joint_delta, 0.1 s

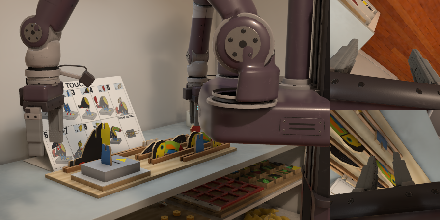R joints 67 32 36 93 2 20 -96, 205 -528 920, 1 1 -100, -44 90 0, 31. L joints -2 26 22 98 0 34 2, 452 173 1018, 0 0 -100, 0 100 0, 94. Torso joints 801. Base. Camera 73 1065 1267, 15 -97 -19, -99 -15 0

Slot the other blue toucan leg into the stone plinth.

R519525499478477495466500 L501501500499500500500500 B500500500
